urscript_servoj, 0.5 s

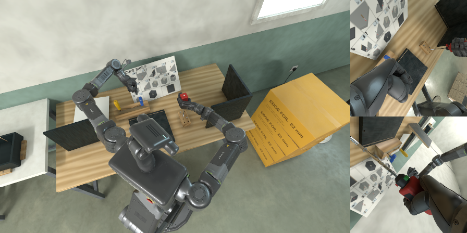R joints 87 8 -121 69 -131 -41 126, 527 184 1043, 61 79 4, -79 61 -8, 0, tips 18 38 119, 21 50 121, 5 43 119, -11 47 119, -27 62 110. L joints 73 79 -74 70 127 -95 29, 369 445 1057, -49 -79 -36, -62 2 79, 0, tips 21 -44 80, 17 -47 124, 6 -44 74, -10 -40 66, -22 -38 60. Torso joints 359. Base. Camera -112 -212 2033, 42 30 -86, 56 -83 -2
servoj([1.5179, 0.1420, -2.1076, 1.2068, -2.2792, -0.7107, 2.1998]) # right
rq_move(255) # right
set_thumb([0.018, 0.038, 0.119]) # right
set_index([0.021, 0.050, 0.121]) # right
set_middle([0.005, 0.043, 0.119]) # right
set_ring([-0.011, 0.047, 0.119]) # right
set_little([-0.027, 0.062, 0.110]) # right
servoj([1.2732, 1.3726, -1.2998, 1.2223, 2.2133, -1.6534, 0.5113]) # left
rq_move(255) # left
set_thumb([0.021, -0.044, 0.080]) # left
set_index([0.017, -0.047, 0.124]) # left
set_middle([0.006, -0.044, 0.074]) # left
set_ring([-0.010, -0.040, 0.066]) # left
set_little([-0.022, -0.038, 0.060]) # left
set_torso([0.359])
set_base([0.000, 0.000, 0.0000])

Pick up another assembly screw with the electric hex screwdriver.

servoj([1.5550, 0.1527, -2.1052, 1.2383, -2.2702, -0.6937, 2.2172]) # right
set_thumb([0.019, 0.063, 0.109]) # right
set_index([0.019, 0.029, 0.110]) # right
set_ring([-0.011, 0.045, 0.119]) # right
set_little([-0.026, 0.060, 0.109]) # right
servoj([1.3889, 1.4391, -1.2228, 1.3598, 1.9286, -1.5885, 0.4467]) # left
set_thumb([0.021, -0.045, 0.080]) # left
set_index([0.017, -0.048, 0.125]) # left
set_middle([0.006, -0.044, 0.075]) # left
set_little([-0.022, -0.039, 0.060]) # left
set_base([0.000, 0.000, 0.0002])
